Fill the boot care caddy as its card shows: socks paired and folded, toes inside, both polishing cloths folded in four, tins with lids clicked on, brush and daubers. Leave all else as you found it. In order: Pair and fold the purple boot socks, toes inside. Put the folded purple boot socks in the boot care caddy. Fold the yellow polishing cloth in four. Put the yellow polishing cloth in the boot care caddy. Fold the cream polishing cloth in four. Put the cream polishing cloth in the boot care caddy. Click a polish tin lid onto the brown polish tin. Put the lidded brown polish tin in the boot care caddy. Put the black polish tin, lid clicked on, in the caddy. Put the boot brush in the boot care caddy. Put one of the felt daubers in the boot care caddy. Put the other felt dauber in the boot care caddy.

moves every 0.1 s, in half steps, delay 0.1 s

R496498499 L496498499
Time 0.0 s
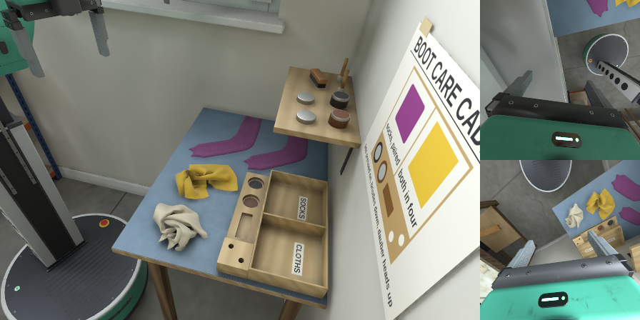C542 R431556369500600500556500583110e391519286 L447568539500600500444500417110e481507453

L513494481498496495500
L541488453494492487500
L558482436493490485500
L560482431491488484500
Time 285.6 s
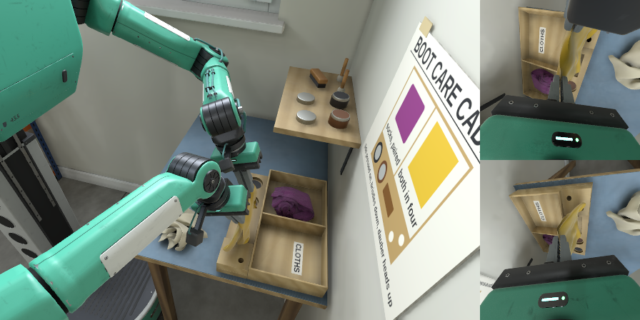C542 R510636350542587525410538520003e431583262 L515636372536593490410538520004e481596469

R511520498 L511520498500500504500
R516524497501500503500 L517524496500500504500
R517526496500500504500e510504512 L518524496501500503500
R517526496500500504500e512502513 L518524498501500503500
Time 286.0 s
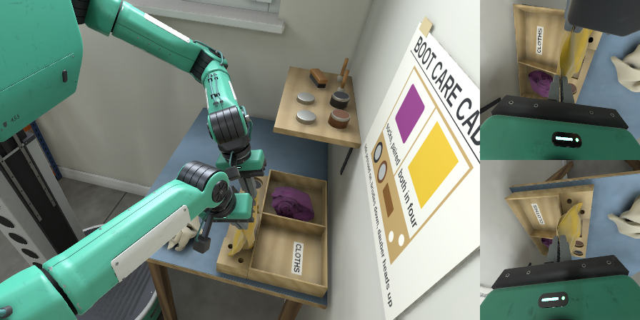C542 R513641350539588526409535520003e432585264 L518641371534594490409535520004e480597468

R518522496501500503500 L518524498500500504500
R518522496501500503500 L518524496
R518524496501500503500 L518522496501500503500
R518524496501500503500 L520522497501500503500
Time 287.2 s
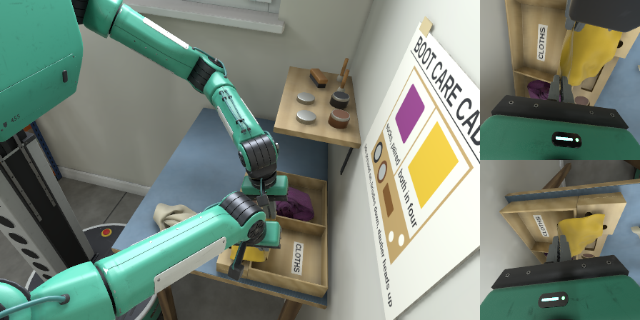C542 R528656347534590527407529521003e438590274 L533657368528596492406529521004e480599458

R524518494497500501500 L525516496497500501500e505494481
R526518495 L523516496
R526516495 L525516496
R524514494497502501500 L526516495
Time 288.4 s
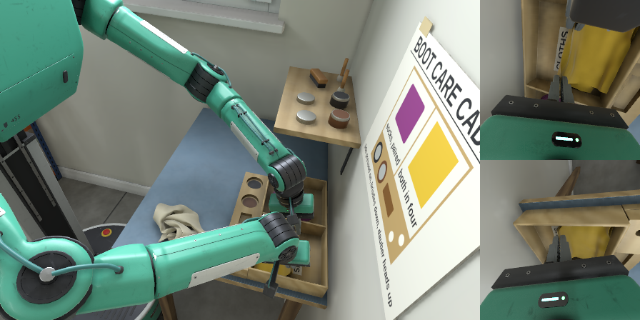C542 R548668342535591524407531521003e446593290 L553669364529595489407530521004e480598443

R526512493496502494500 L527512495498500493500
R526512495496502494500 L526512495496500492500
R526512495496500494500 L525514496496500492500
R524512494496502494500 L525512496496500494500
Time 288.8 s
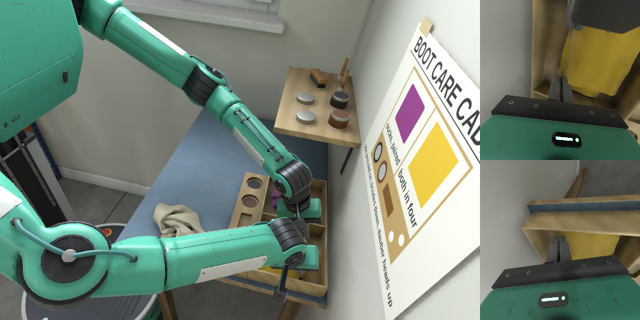C542 R554672341539590521409535520003e449594296 L559672362533593487409535520004e480598438

R518510496496502494500 L520510497496502494500
R512508496496500494500 L511506498496502494500
L504502501
R498498499 L499498502
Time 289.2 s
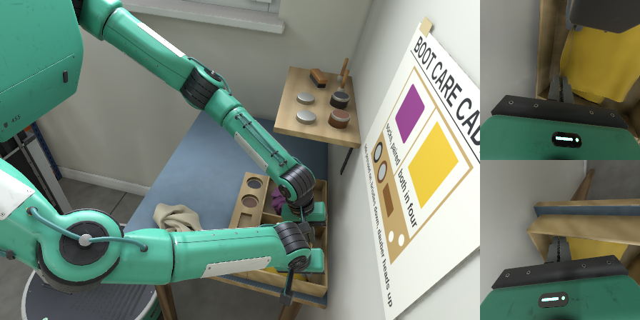C542 R559674340543589519410539520003e451595302 L564675361536592484410539520004e479598433

hold
hold
hold
R497498501499502502500 L499498504
R499500502497502501500 L499502504499500502500
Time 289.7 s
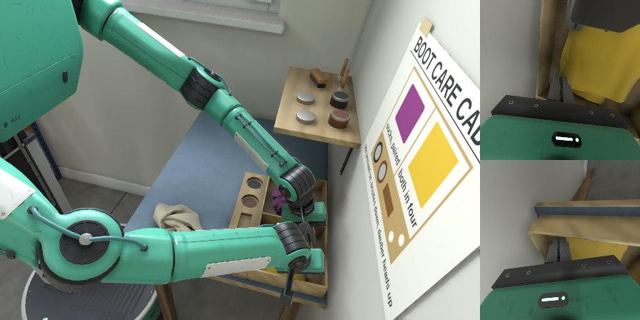C542 R559674340543588519410539520003e451595303 L564675361536592484410539520004e479598433

R502504501496502500500 L501504503
R502506501496502500500 L502504501497500501500
R503506499495502502500 L504504501497502501500
R503504499495502502500 L504506501498502499500
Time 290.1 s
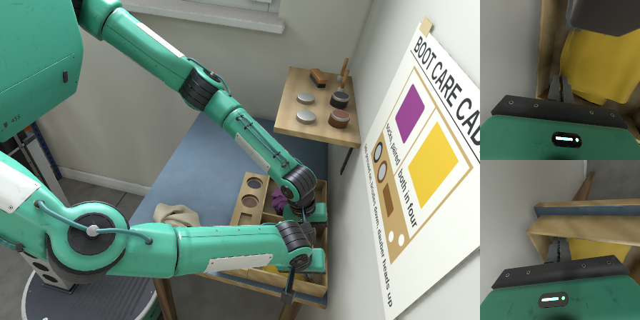C542 R560676340542589516410539520003e452595306 L565676361535592483410538520004e478598431

R503504499 L504504501498500499500
R503504499 L503506503
R493498502 L495498502
L491494501
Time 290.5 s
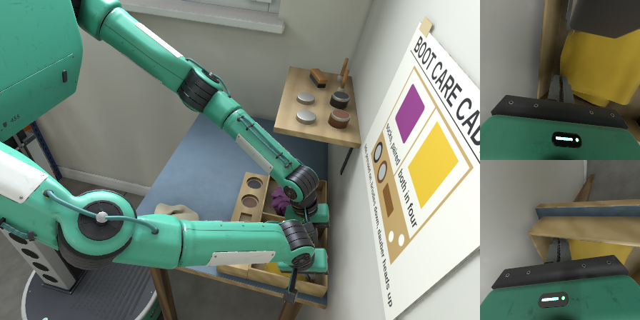C542 R561676340541590514410538520003e453594311 L566677361535592481410538520004e478597427

hold
L495496502
hold
hold
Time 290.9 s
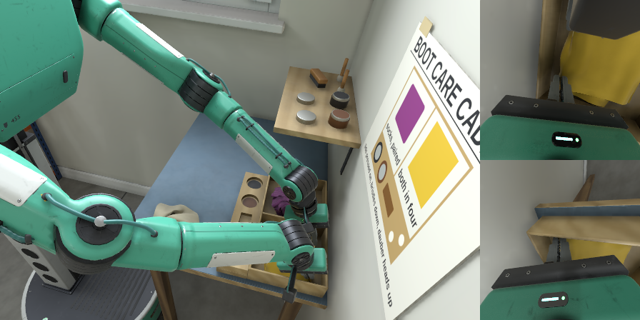C542 R561676340541590514410538520003e453594309 L566677361535592482410538520004e478598429

R496496500498500499510 L497496503500500500506
R496494500500500500513 L497494503500500500512
R496494499 L497492503501500498500
R496490499503500497500 L495490502503500497500
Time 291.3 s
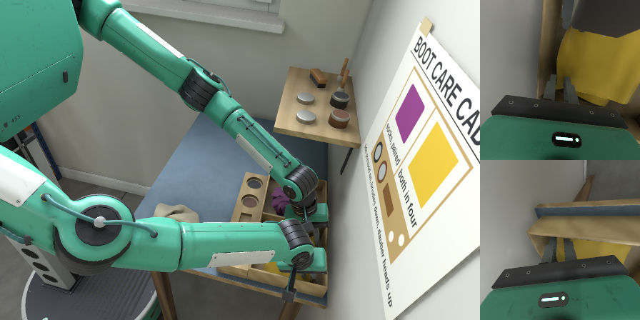C542 R561676340541590514410538520016e453594309 L566677361535592482410538520016e478598430

R494484498504498495500 L493486502506498496500
R493480497506498496500 L494480498506498496500
R492472499510496495500 L492472499508498496500
R491466497510494495500 L489466500508496496500
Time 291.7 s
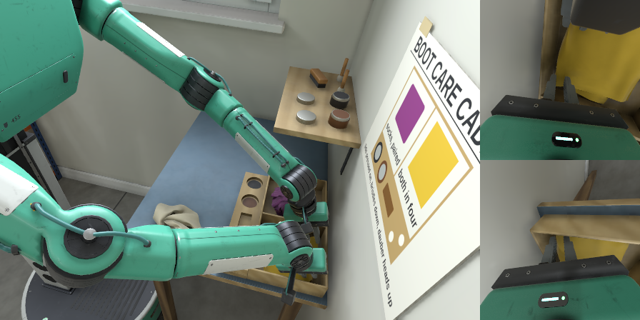C542 R560674339543589517410540520016e451594304 L565674361537592485411540520016e479597431

R486462497508496495500 L485460501506496496500
R482460497506498496503 L482458502506498496503
R474454497 L476452506503498497500
R464448499501500498505 L467446507503498499500
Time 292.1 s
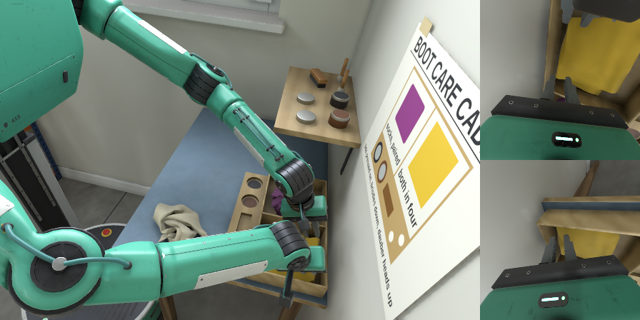C542 R557665338546586524411542520019e448593293 L562665361541591491411542520019e481596436

R455448500497502501500 L459448513
R450452503494502504500 L452452514501500503504
R445456505491504507500 L447458517502500507500
R440462506490504509505 L442462517502500507500e506492536
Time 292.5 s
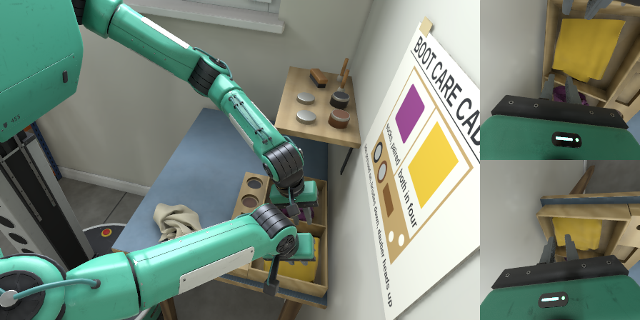C542 R547654338545587521411541520021e444589281 L553654364540591493411541520023e482595447

R438468505492504510500 L440470518502500507500
R437472504492504510500 L440474518501500509505
R435478503492504510500 L437480519500502511500
R437482504494504511504e492484480 L439482520501502509500
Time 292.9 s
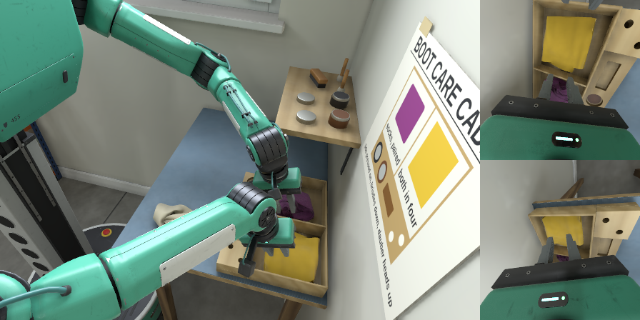C542 R535648339540591514409537521026e440585273 L542648367536593493409537520028e483595456

R445488503496502511500 L449488517499500508500
R461492502497500509500 L462494511499500508500
R478496501 L480498508
L493500502499500502503
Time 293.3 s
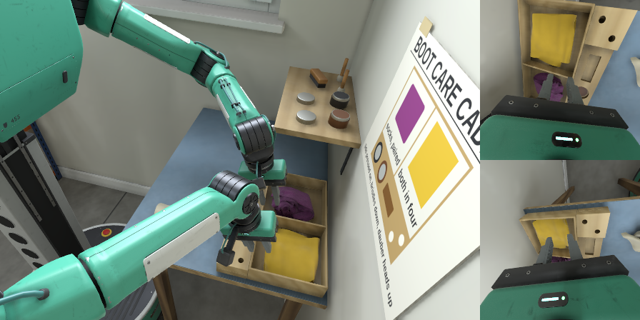C542 R523646339534594510407531521030e438582269 L530646371530595493407531521028e482596463

L496498500500500500500
L497498501
hold
hold
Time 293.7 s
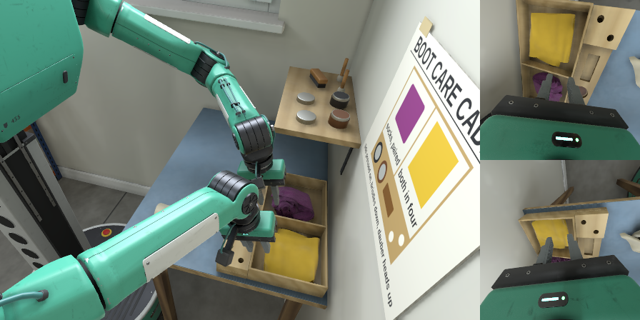C542 R523646339533594510407531521030e438582269 L530646371530595493407531521031e482596463

hold
hold
hold
R499500502 L498498499
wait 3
R481498506499500502504 L482500508501500503503
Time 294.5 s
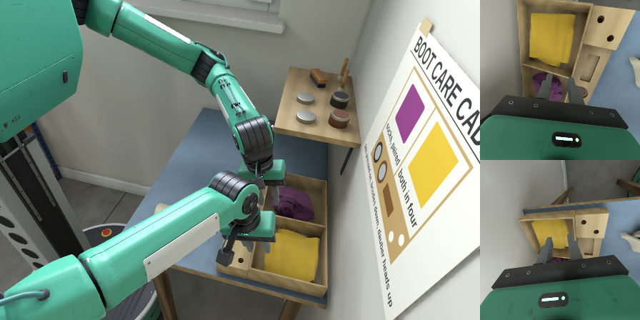C542 R523646339533594510407531521030e438582269 L530646371530595493407531521031e482596463

R464498512498502506500 L466500517500500504500
R449498515497502507500 L452498525502500507500
R440498518499500508500 L444498530501500509500
R436500517498502510500 L439502531501500509500
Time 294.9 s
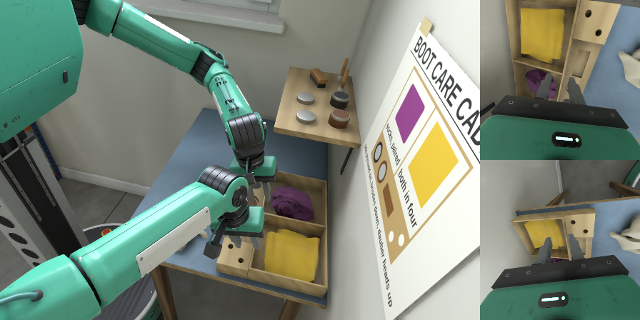C542 R515646341529595508406527521034e437582268 L522646375526596494406527521034e480597467

R436502517498502512500e497500497 L440504529503500510500
R437504519498500512500e499496497 L441502527503500510500
R438502517498500510500 L441502527503500510500
R438502517499502508500 L439504526503500510500
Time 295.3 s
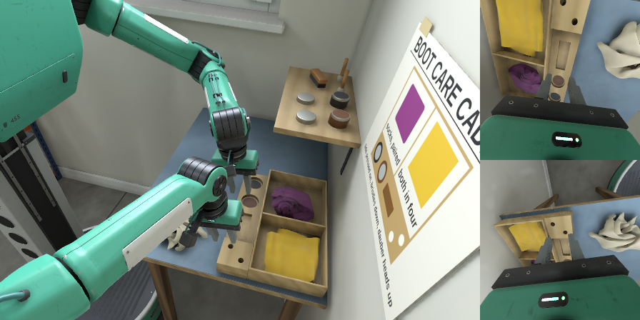C542 R501647345522597507404520521034e435582266 L509647381520598495405520522034e477599474

R438506517499502508500 L438506524502500507500e489506524
R437508519499500508500 L438508522502500507500
R438510517499500508500 L442510525502500507500
R440512518499500508500 L440514523502500507500
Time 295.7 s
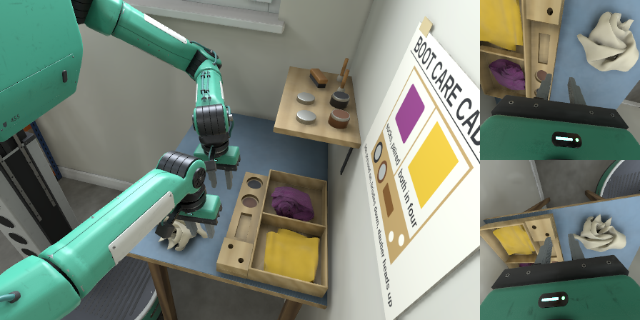C542 R487649349516599506403514522034e433584265 L496649386514599496404515522034e475601480

R440516518500500506500 L440516523502500507500
R440518518500500506500 L441518521502500507500
R441518516500500506500e487528506 L442518519502500507500
R453514512498500506500e483538506 L453516517502500505500
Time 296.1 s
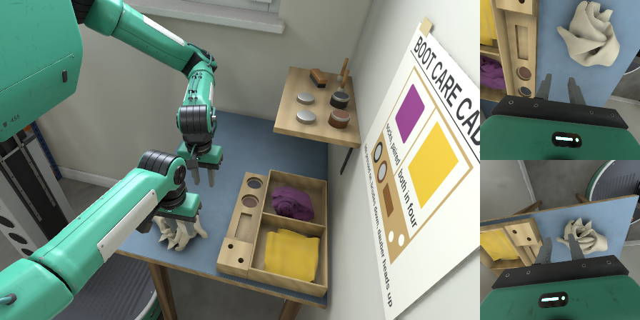C542 R474653352511599505403509522034e431588265 L483652391509600497403510522034e470605485

R469510508499500504500e483536506 L468512512
R483506504e490520505 L483504504501500503500
hold
hold
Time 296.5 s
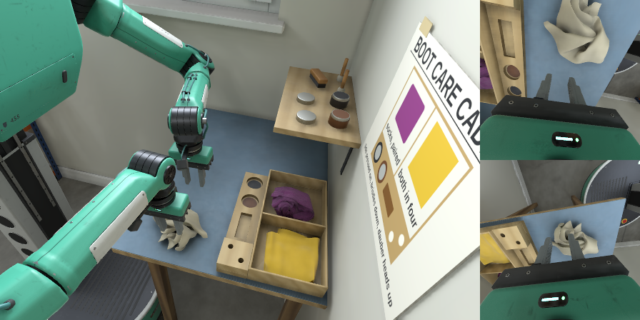C542 R469655354509600505403507522034e427595266 L477655393507600498403507522034e468607487

hold
R495500502500492500496
R492502504499484502500
R490506505497478501500
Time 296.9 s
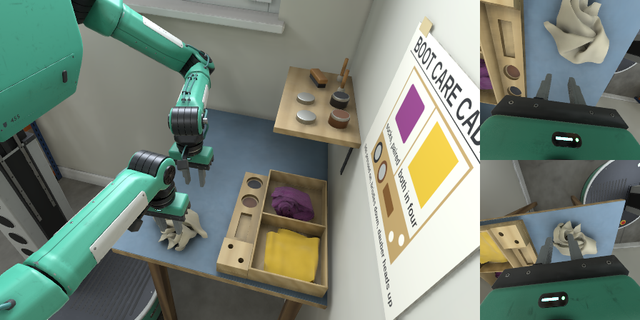C542 R468655354508600505402507518030e427595266 L477655393507600498403507522034e468607487

R488508508497474501500
R486510508497472501500
R487510506497472501500
R487508506497472501500
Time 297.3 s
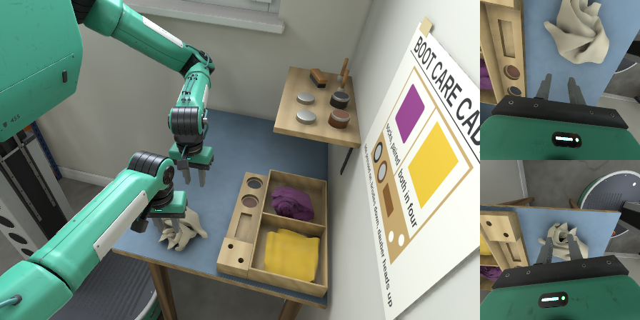C542 R466657355506600504400506498030e428595267 L477655393507600498403507522034e468607487

R486508508497472501500
R488508508497472501500
R487508506497472501500
R487508506499472502500
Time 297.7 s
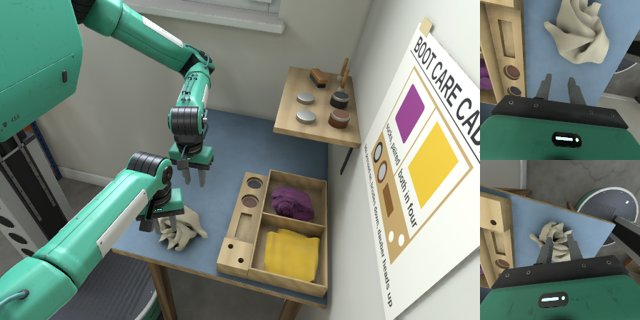C542 R464660357504600503403505476030e430594268 L477655393507600498403507522034e468607487

R486510508499472502500e511492506
R486510508497472501500
R489508507497474501500
R487508506497472501500
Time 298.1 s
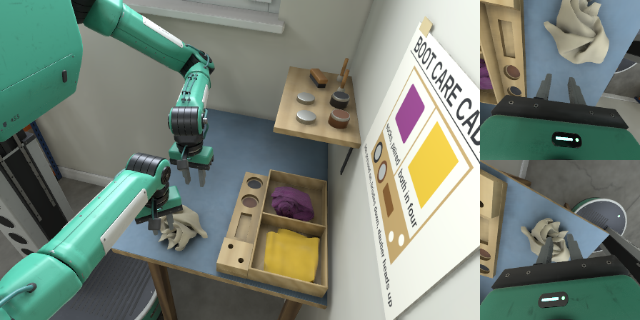C542 R461662358503600503409504458030e432593269 L477655393507600498403507522034e468606487

R487508506497472501500
R487508506497472501500
R489510507497472501500
R488510508497472501500
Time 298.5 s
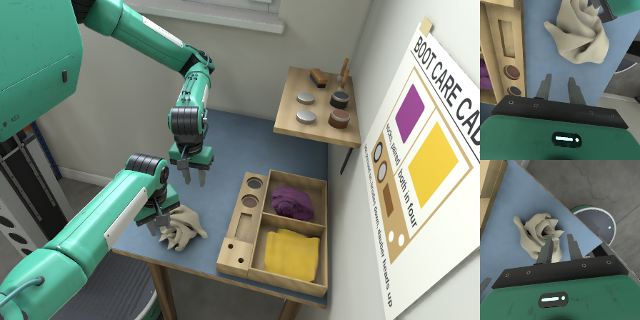C542 R459664359501600501420502439030e433593271 L477655393507600498403507522034e468606487

R487508506497474501500
R490506505500480500500
R492504504500486500500
R493502502500492500500
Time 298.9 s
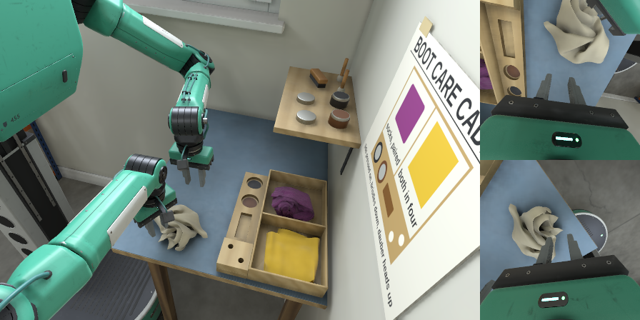C542 R457666361501600500434500425030e435592272 L477655393507600498403507522034e468606487

hold
hold
hold
R498506499e505496504
R498514499
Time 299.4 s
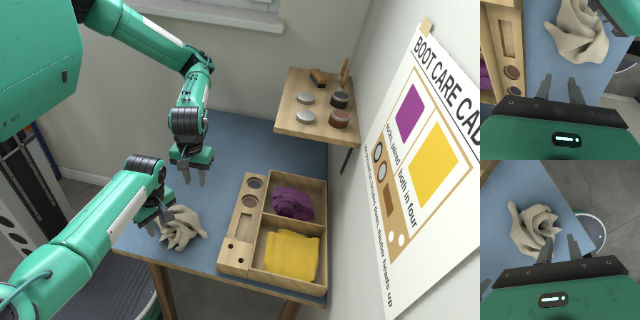C542 R456667361501600500436500423030e435592273 L477655393507600498403507522034e468606487

R498522499
R496528499
R498530499
R498530499
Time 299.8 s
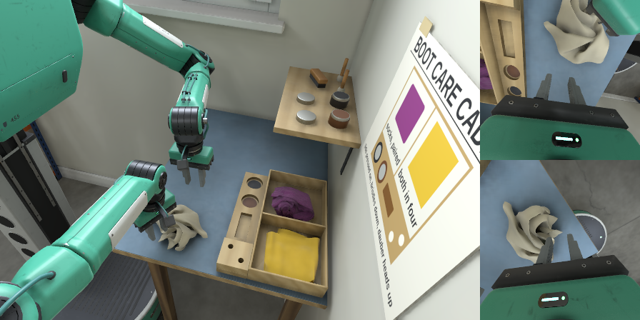C542 R456672361500600500436500423030e435594273 L477655393507600498403507522034e468606487

R496530499
R496530499
R498522499
R498514499
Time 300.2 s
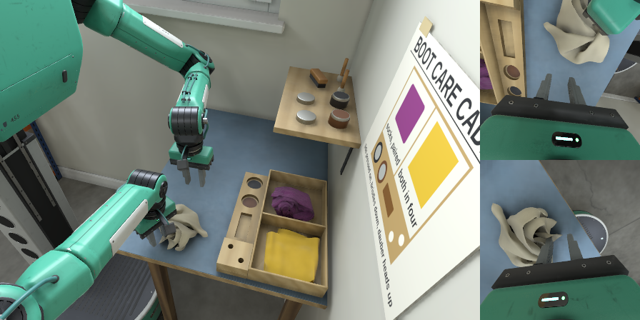C542 R456679361500600500436500423030e433597274 L477655393507600498403507522034e468606487

hold
R498502499
R498500499500500500492
hold
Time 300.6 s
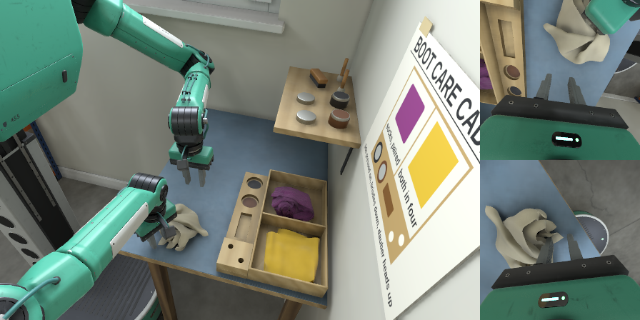C542 R456681361501600500436500423030e433598275 L477655393507600498403507522034e468606487

hold
hold
R498498499500500500493
hold
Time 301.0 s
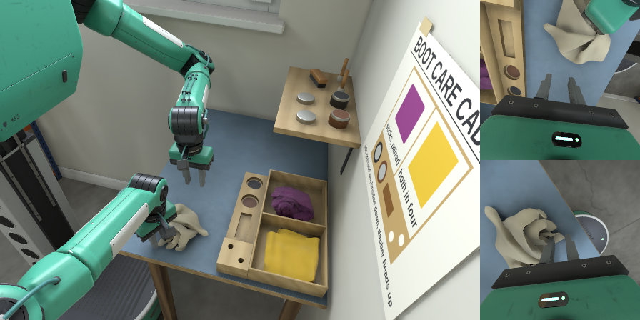C542 R456681360500600500436500423022e433598275 L477655393507600498403507522034e468606487

R499498502498500499494
hold
R498498499500500500500
R498498499500500500492
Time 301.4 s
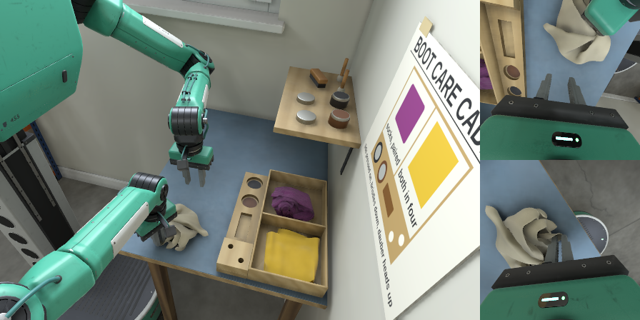C542 R456681361501600499436500423008e433598275 L477655393507600498403507522034e468606487

hold
hold
R498500499
hold
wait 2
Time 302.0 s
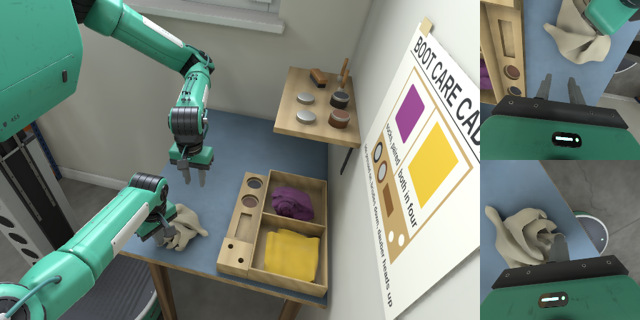C542 R456681361500600499436500423000e433598275 L477655393507600498403507522034e468606487

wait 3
R498492499
R496486499500500500518
R496488499
R494492498500500500518
R497494497
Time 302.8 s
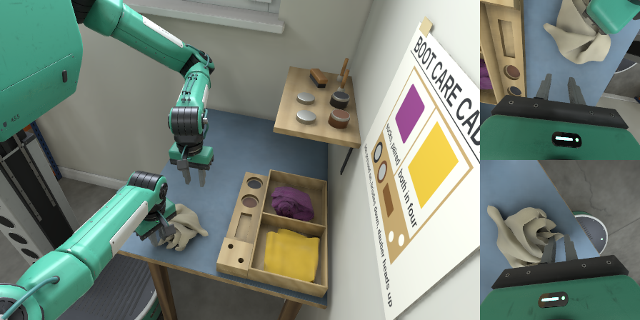C542 R456679360500600499436500423018e433598275 L477655393507600498403507522034e468606487

R497498497
R498504499
R497508501
R497508501
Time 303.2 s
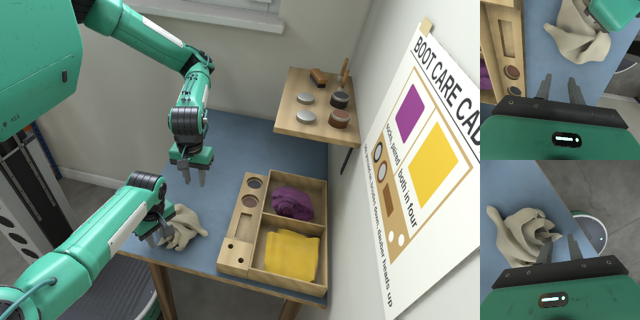C542 R456679360500600499436500423031e433598274 L477655393507600498403507522034e468606487

R498506499
hold
hold
hold
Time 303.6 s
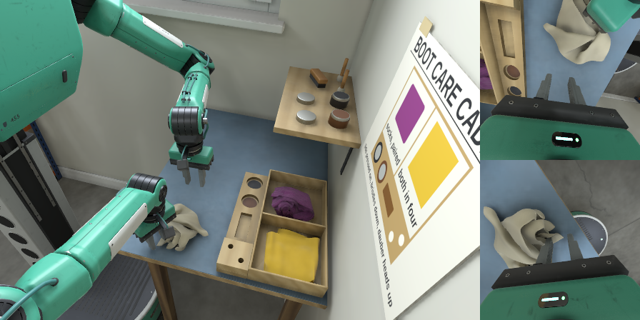C542 R456681360500600499436500423031e432598274 L477655393507600498403507522034e468606487

R497500501
R497502501
R498504499
R498504499
R498504499
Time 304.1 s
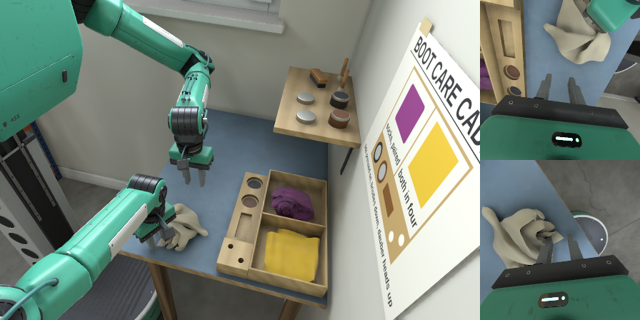C542 R456681360500600499436500423031e432599274 L477655393507600498403507522034e468606487

hold
R498504499500500500495
hold
hold
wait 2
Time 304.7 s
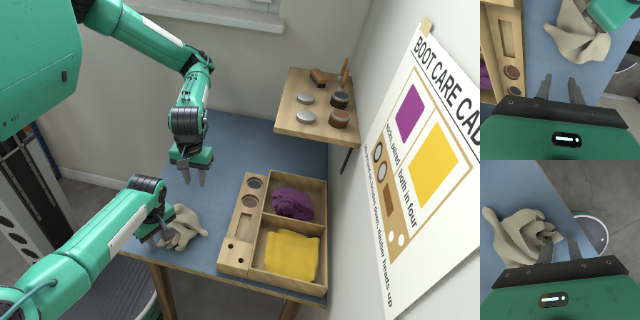C542 R456681360501600500436501423026e432599274 L477655393507600498403507522034e468606487

hold
R496504499499500502495
hold
hold
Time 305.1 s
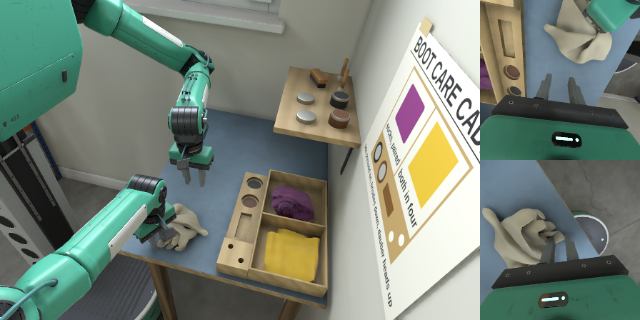C542 R456681360501600500436501423021e432599274 L477655393507600498403507522034e468606487

hold
R496504499500500500494
hold
hold
R496502499497500501500
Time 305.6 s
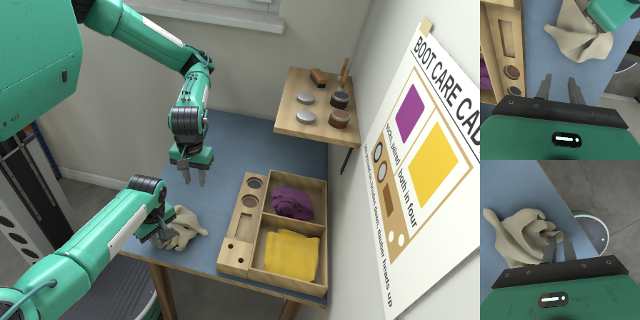C542 R456681360501600501436501423015e432599274 L477655393507600498403507522034e468606487

R496504499497500501494
hold
hold
hold
